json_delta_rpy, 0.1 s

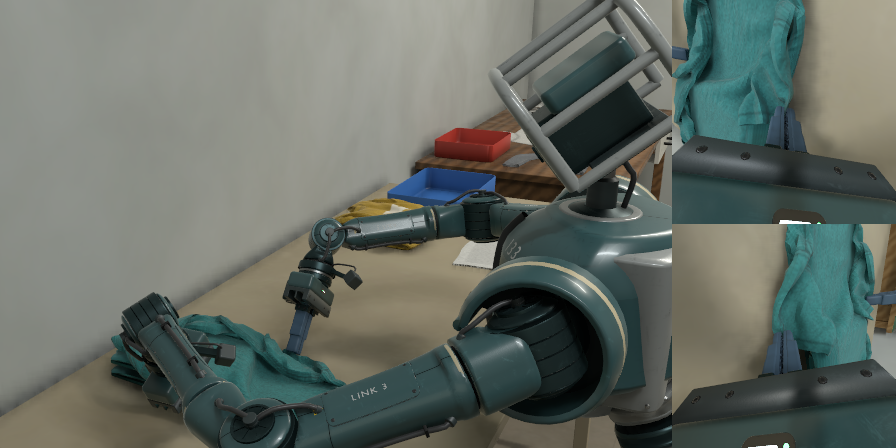R 537 -109 24, -1 62 -79, -1 79 62, 2. L 556 147 32, 0 -50 -87, -1 87 -50, 3. Base. Camera -121 1066 676, 42 -86 -30, -90 -44 0

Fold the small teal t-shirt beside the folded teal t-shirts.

{"left": {"position": {"x": -2.4, "y": 0.9, "z": 8.7}, "rotation": {"roll": 0.4, "pitch": 0.0, "yaw": 0.0}, "grip": 0.01}}
